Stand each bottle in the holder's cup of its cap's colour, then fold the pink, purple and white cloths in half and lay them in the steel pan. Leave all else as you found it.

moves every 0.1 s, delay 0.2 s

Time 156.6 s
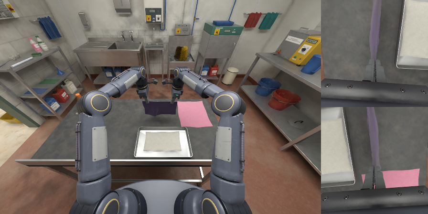C545 R523624387484599501501500600002e565562315 L479624387516599499498500400003e441561315 E500545

R507510464e518487480 L506509462
R504521472e514495489 L503521472
R502531476 L501531476
R501533474 L500534474
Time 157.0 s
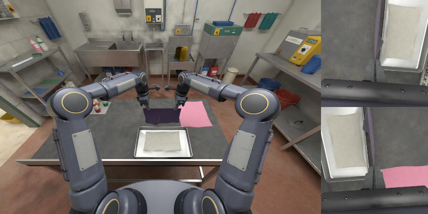C545 R526624369484599500499499600002e575551303 L483624369516599500500500400003e435549303 E500545

R501532469 L499532469
R500530467 L499530467
R500532466 L499531466
R501532467 L500531467
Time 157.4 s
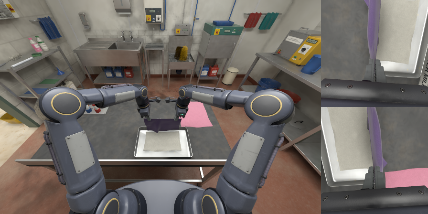C545 R527638358484599500499500600002e579550299 L484638357516599499500499400003e433547299 E500545

R501530468 L500530468
R501530467 L499531466
R500530467 L499530466
R500526469 L500525470
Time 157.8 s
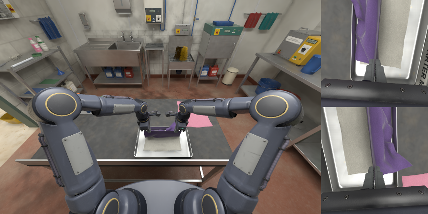C545 R527652344484599500499500600002e580548297 L484652343516599499500499400003e432546297 E500545

R501521473 L500521474
R500516476 L499517476
R500514477500500500513 L499514477500500500514
R501510482 L499510482
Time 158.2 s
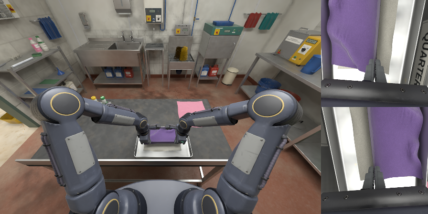C545 R527663331484599500499500600002e579548298 L484663330516599499500499400003e434546298 E500545

R500507488 L500507488
R500503495 L500503494
hold
R500499499
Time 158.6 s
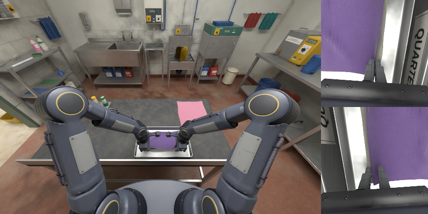C545 R527669323484599500500500600015e577548298 L483668323516599499500499400003e436546299 E500545

hold
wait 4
R499500500 L501500500
hold
R500500500
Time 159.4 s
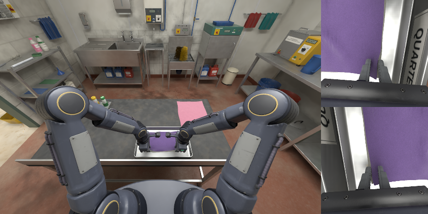C545 R527669323484599500500500600015e577548298 L483668323516599499500499400017e436546299 E500545

hold
hold
R499496495500500499500 L499497496
R499493491 L499495492501500501500
R499491488 L499493489
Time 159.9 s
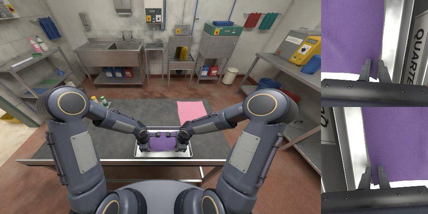C545 R527669323484599500500500600015e576548299 L484668323516599499500499400017e437546299 E500545

R499490489 L500490489
R499482494 L500481494
R500473501500500500532 L500472501500500500532
R500466510 L499466510
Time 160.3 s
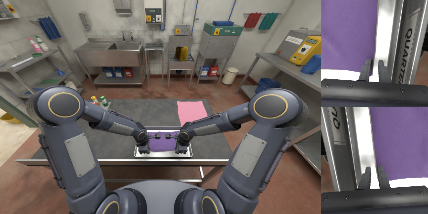C545 R527665319485599500499500600015e576545295 L483665319515599500500500400017e437543295 E500545

R499466519 L499467519
R499477533500500499500 L498478533500500501500
R500491544500500498500 L497491544500500502500
R500500551499500497500 L496500551500499503500
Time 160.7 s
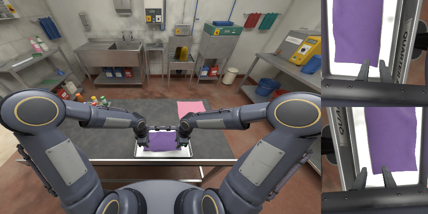C545 R527651325485599500499500600041e580541287 L483651325515599500500500400029e431540287 E500545

R500502552500500497500 L496502552500499503500
R500503552501500497500 L496502552500500503500
R500503553501499497500 L496502553501500503500
R500503553501499496500 L496503553501500503500
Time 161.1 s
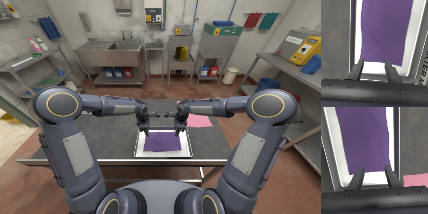C545 R527651347489599499499501600047e578548297 L481651347511599500501500400049e433545297 E500545

R500503553501500497500 L496503553501500503500
R499502553501500497500 L496503552500499503500
R500502553501500497500 L496502553501499503500
R500502552501500497500 L496502552501499503500
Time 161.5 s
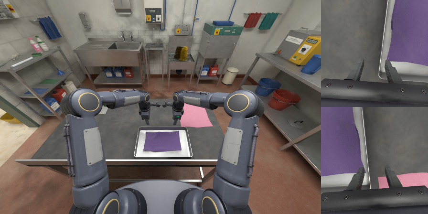C545 R527652370493600499499501600047e571558311 L480652370507600500501500400049e438556310 E500545

R500502552501500497500 L496501553501500503500
R500502548501500497500 L497501548501500503500
R500501540501500497500 L497501540
R500500530 L498500530501500502500
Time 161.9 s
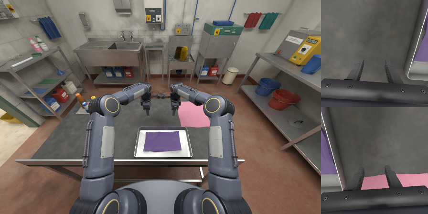C545 R526654393498600499498501600047e561573323 L478654393502600499501499400049e447571322 E500545

R500500520501500499500 L498500520
R500500510 L499499510
R500499503
L500499499
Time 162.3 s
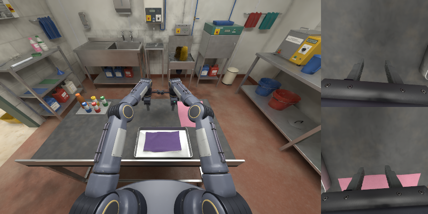C545 R526654405500600499498501600047e549589329 L477654405500600499501499400049e456588328 E500545

hold
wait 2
R500499497
R501499496 L500498497
R501499497
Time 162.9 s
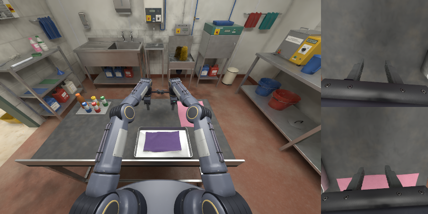C545 R526654406500600500498500600047e547592330 L477654405500600500502500400049e458590329 E500545

hold
hold
L499500498 B500499500
B500492500
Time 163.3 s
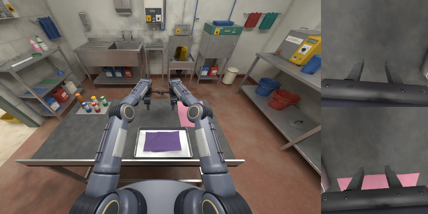C545 R527654405500600500498500600047e548591330 L477654405500600500502500400049e457589329 E500545

B500480500
B500467500
B500457500
B500448500
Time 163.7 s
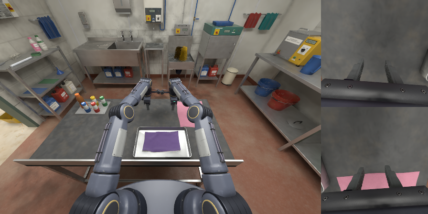C545 R527654405501600500498500600047e549591330 L477654405500600500502500400049e458589329 E500545

B500441499
B499436499
L502499498 B499435500
B500437500
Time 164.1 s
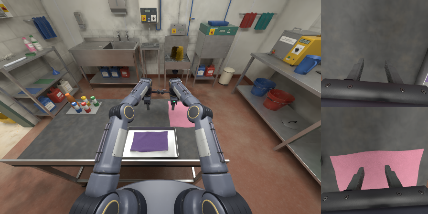C545 R527654405501600500498500600047e549591330 L477654405500600500502500400049e458589329 E500545

B500439500
B500445499
B500454499
B500464500
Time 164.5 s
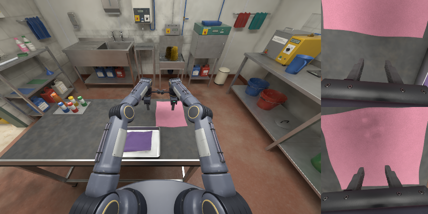C545 R526654405500600500498500600047e548591330 L477654405500600500502500400049e457589329 E500545

B500475500
B500488500
hold
hold
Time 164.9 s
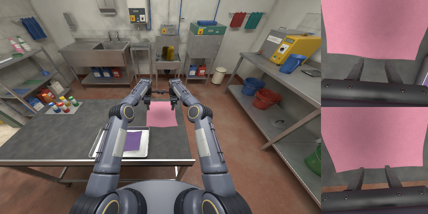C545 R526654405500600500498500600047e547591330 L476654405500600500502500400049e456589329 E500545

hold
hold
hold
hold
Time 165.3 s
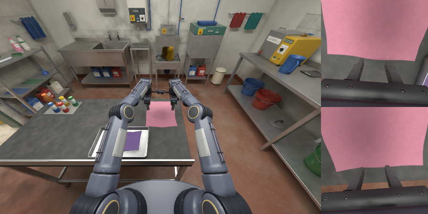C545 R527654405500600500498500600047e548591330 L477654405500600500502500400049e457589329 E500545

hold
R500501498 L500501498
R499509500500500502500 L501509499500500498500
R497519502500500504500 L503520501500500496500
R494532504500500506500 L505533503500500494500
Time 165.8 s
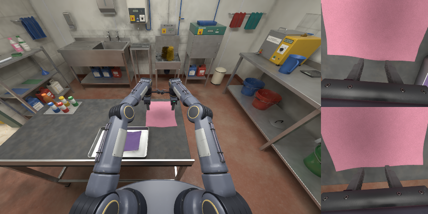C545 R526655405500600500498500600047e548591330 L477654405500600500502500400049e457589329 E500545

R493537505500500507500 L506538503501500493500
R495530502500500506500 L504531502501500495500
R498520500 L502521500500500497500
R500510499501500501500 L501510499
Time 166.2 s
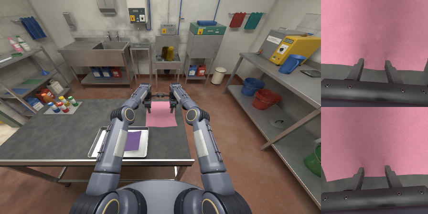C545 R524667407492600499498500600047e547600331 L479667407508600500502500400049e456597331 E500545

R499505498 L501504498
hold
L500504498500500500500
R499503497
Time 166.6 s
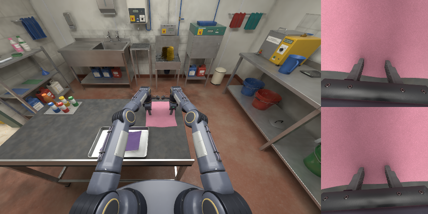C545 R524672409489599500498500600047e547604332 L479672408510599500502500400048e456601332 E500545

R499503497500500500490 L500503498500500500490
R500503498500500500490 L500503498500500500490
R500502498500500500490 L500502498500500500490
hold
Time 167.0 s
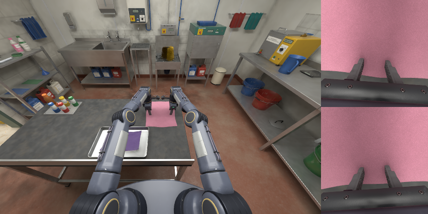C545 R524672408490599500498500600047e547604332 L479672408510599500502500400048e456601332 E500545

L500502498500500500490
R500502498500500500490 L500502498500500500490
R500502498500500500490 L500502498500500500490
R500502498500500500490 L500502498500500500490
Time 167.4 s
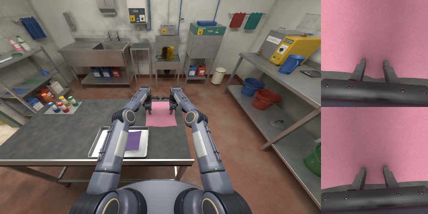C545 R524672408490599500498500600038e547604332 L479672408510599501502500400039e456601332 E500545

R500502498500500500490 L500503498500500500490
R500502499500500500490 L500502498500500500490
R500502499500500500490 L500502498500500500490
R500502498500500500494 L500503498500500500494
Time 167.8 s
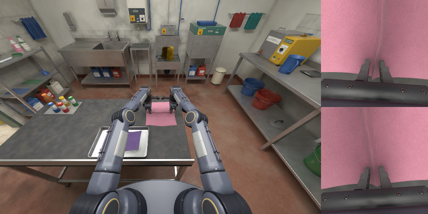C545 R524672408490599500499500600020e547604332 L480672408510599501502501400022e456601332 E500545

R500502498500500500494 L500503497499501500494
R500502498 L500502498
L500502499500500500500
hold
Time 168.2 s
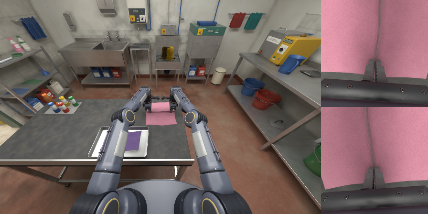C545 R524672409489599500499500600002e547605333 L480672408511599500502500400004e456601332 E500545

L500503498
hold
L500502499
hold
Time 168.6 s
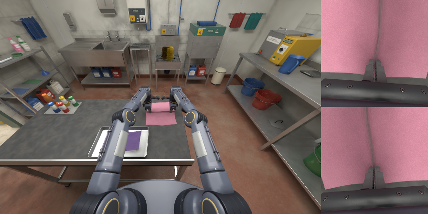C545 R524672408490599500499500600002e547605332 L480672408511599500502500400004e456601332 E500545

hold
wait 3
L500503498
hold
L500502499
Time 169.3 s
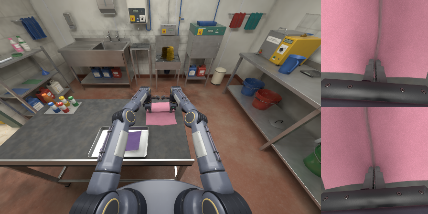C545 R524672408490599500499500600002e547605332 L480672408511599500502500400004e456601332 E500545

hold
hold
L500503498500500500495
hold
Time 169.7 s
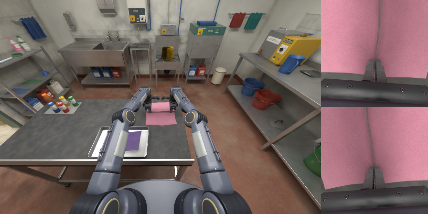C545 R524672408489599500499500600002e547605332 L480672408511599500502500400004e456601332 E500545

L500502499
hold
hold
hold
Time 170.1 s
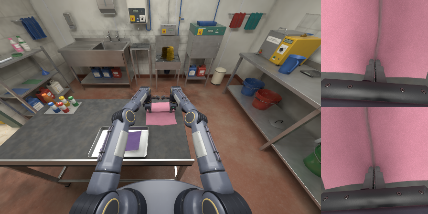C545 R524672408489599500499500600002e547605332 L480672408511599500502500400002e456601332 E500545

hold
hold
L500503499
hold
R500503498
L500502499
R500502498
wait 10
R500498497 L500498497
R500493495 L500492495
R500481492 L500481492
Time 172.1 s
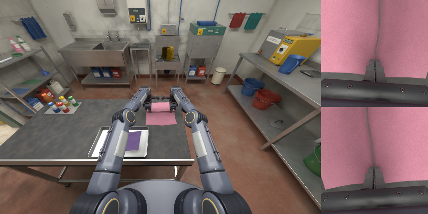C545 R524672408490599500499500600002e547604332 L480672408511599500502500400002e456601332 E500545

R500469489 L500469489501500500500
R500459485 L500458486
R500452483 L500452483
R501449483 L500449482
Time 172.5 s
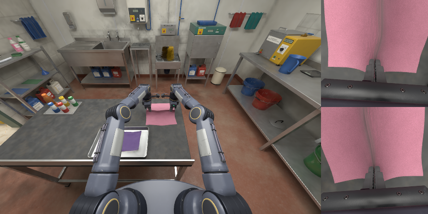C545 R524663405490599500499500600002e551595331 L480663404511599501502501400002e452591330 E500545

R500449483500499500500 L499449482
R497449482 L497449482
R493448480 L493449481
R484456479 L483456480
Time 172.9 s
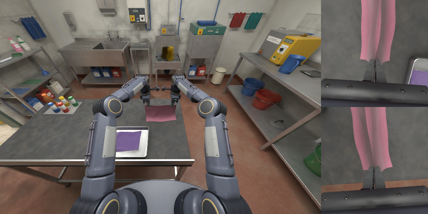C545 R524641398490599500498500600002e557578325 L479641397511599501502501400002e448574323 E500545

R473466479 L473465479
R461479479 L461479479
R453489479 L453489480
R451497480 L450496481
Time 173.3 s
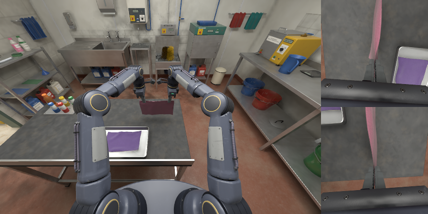C545 R515624390490599500498500600002e555566319 L471624389511599501502501400002e441561315 E500545

R450500481 L449499481
R449501481 L449500482500501501500
R449500481 L448500482
R450500481 L450500482
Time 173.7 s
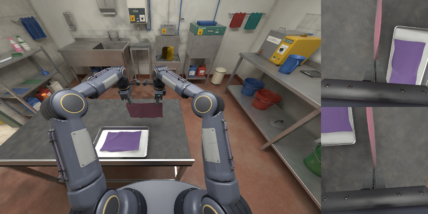C545 R493622381490599500498500600002e546563317 L449622381511599501502501400002e429554305 E500545

R450500481 L450500482
R451501482 L450500482
R455501483 L454501483
R465504485 L465504485
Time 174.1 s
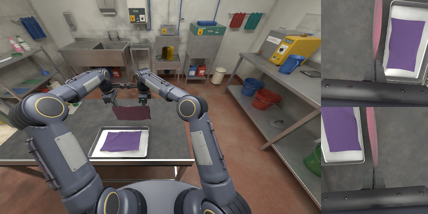C545 R471623374490599500498500600002e532565316 L427623373510599501501501400002e419551296 E500545

R475509486 L475508486
R487519484e500501501 L486519484
R496528481 L495527481
R501532476 L500531476
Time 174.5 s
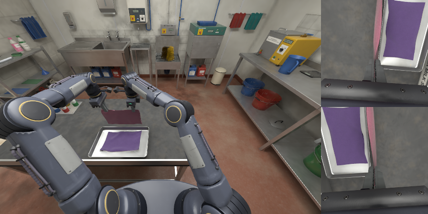C545 R457626367490600500498500600002e520570314 L412626367510599501501501400002e414550291 E500545

R502532470 L501532470
R502530467 L501531467
R502530467 L501530467
R502530467 L501530467
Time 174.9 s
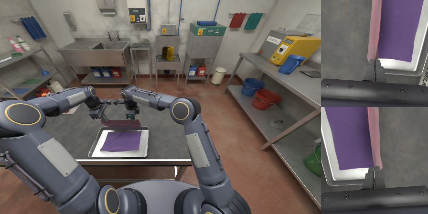C545 R456640357490599500498500600002e525566314 L412640356510599501501501400002e411548286 E500545

R502530467 L501530468
R502530467 L501529468
R502529468 L500528468
R501525470 L500525469
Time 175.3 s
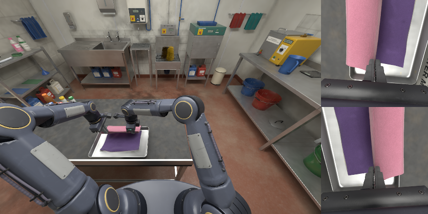C545 R456654343490599500498500600002e527563312 L412654343510599501501501400002e410547281 E500545

R501520472 L500520471
R502516474 L501515474
R502512477500501500513 L501512477500500500514
R502508482 L501509483
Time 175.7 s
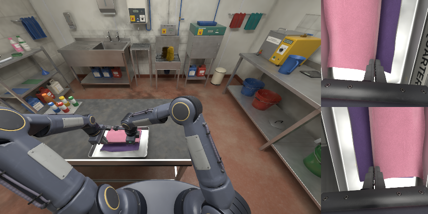C545 R457664330490599500498500600002e525562310 L412664330510599501501501400002e408547278 E500545

R502505488500500500500 L500505488
R501502493 L501502493
hold
hold
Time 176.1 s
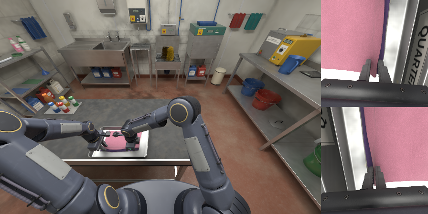C545 R457668324490599500498500600012e522561308 L412668324510599501501501400016e407546277 E500545

hold
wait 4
R501499500 L502499501
hold
hold
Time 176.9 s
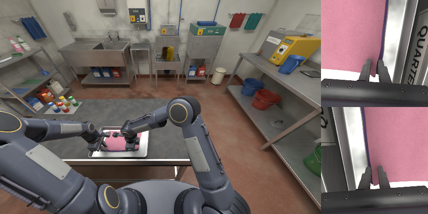C545 R457668323490599500498500600015e522561308 L412668323510599501501501400016e407546277 E500545

hold
R501496496 L501496494499500500500
R501493493 L501492490
R501492490500500501500 L501491488
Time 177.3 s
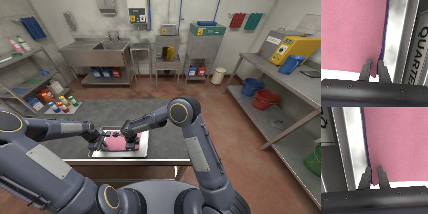C545 R457668324490599500498500600015e522561308 L412668324510599501501500400016e407546277 E500545

R501491490 L501491489
R501485494 L501485493
R501477497 L501476497
R502467502 L499466502
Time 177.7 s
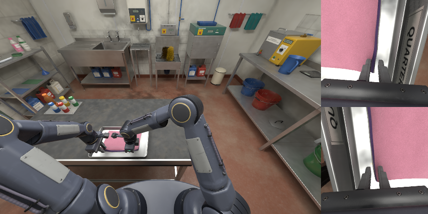C545 R457664320489599500498500600015e523558306 L412664319510599500501500400016e409544273 E500545

R506459505500500500540 L496459505500500500540
R514457505500500500540 L489457505500500500540
R520458503500500500540 L482459503500500500540
R523464501500500500540 L478464501500500499540
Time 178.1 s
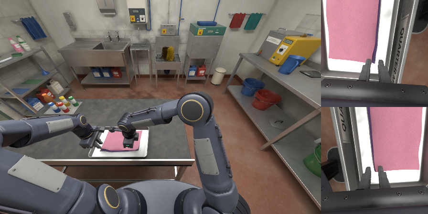C545 R459649322489599500499500600015e529552303 L411649321510599500501500400016e413539264 E500545

R523471500500500500540 L479470500500500500537
R518480499500500499540 L484479499
R511487499500500499529 L491487499
R505494499 L496494499
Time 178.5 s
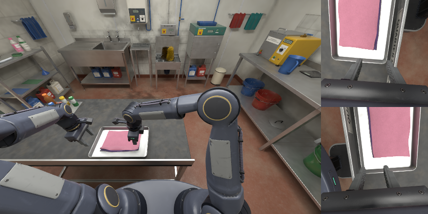C545 R468635322489599500499500600048e540545299 L402635322511599500501500400057e417536258 E500545

hold
hold
hold
hold
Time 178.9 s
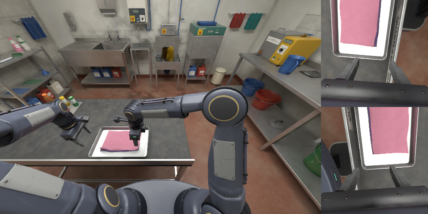C545 R470633322490599500499500600070e543543297 L400633322511599500501500400070e417536257 E500545

hold
hold
hold
hold
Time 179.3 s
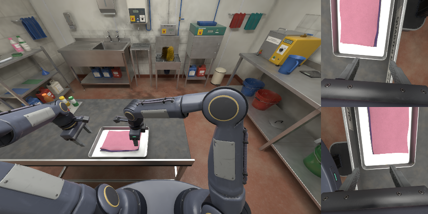C545 R469633322490599500499500600070e543543297 L400633322510599500501500400070e417536257 E500545

hold
hold
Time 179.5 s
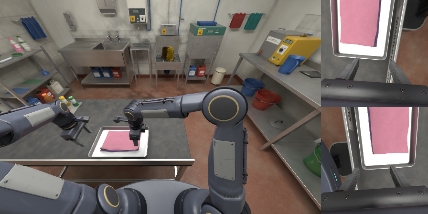C545 R469633322490599500499500600070e543543297 L400633322510599500501500400070e417536257 E500545

hold
hold
hold
hold
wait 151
done
